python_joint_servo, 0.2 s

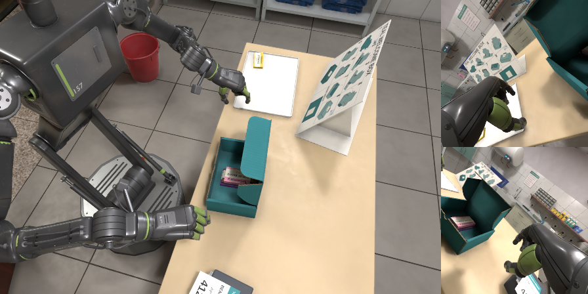R joints 42 51 -39 104 72 -43 -9, 554 -173 974, 32 28 -91, 66 62 42, 27, tips 15 18 124, 15 76 125, 6 44 75, -10 40 66, -21 39 59. L joints 12 41 -21 135 3 -100 52, 421 287 913, 14 15 -98, -91 -36 -19, 38, tips 16 -10 125, 15 -83 125, 6 -44 74, -10 -40 66, -22 -39 60. Torso joints 430. Base. Camera 748 -392 1759, -28 48 -83, 86 50 0
right.servo_j([0.727, 0.889, -0.686, 1.811, 1.256, -0.754, -0.163])
right.gripper.move(0.027)
right.move_thumb(0.015, 0.018, 0.124)
right.move_index(0.015, 0.076, 0.125)
right.move_middle(0.006, 0.044, 0.075)
right.move_ring(-0.010, 0.040, 0.066)
right.move_little(-0.021, 0.039, 0.059)
left.servo_j([0.203, 0.710, -0.369, 2.360, 0.051, -1.748, 0.911])
left.gripper.move(0.038)
left.move_thumb(0.016, -0.010, 0.125)
left.move_index(0.015, -0.083, 0.125)
left.move_middle(0.006, -0.044, 0.074)
left.move_ring(-0.010, -0.040, 0.066)
left.move_little(-0.022, -0.039, 0.060)
torso.move(0.430)
base.move(0.000, 0.000, 0.000)

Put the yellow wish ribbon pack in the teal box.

right.servo_j([0.728, 0.889, -0.686, 1.811, 1.255, -0.755, -0.162])
right.gripper.move(0.026)
right.move_little(-0.022, 0.039, 0.059)
left.servo_j([0.049, 0.838, -0.168, 2.356, 0.203, -1.619, 0.908])
left.gripper.move(0.037)
left.move_thumb(0.015, -0.012, 0.125)
left.move_index(0.015, -0.080, 0.125)
left.move_middle(0.006, -0.044, 0.073)
left.move_little(-0.021, -0.039, 0.060)
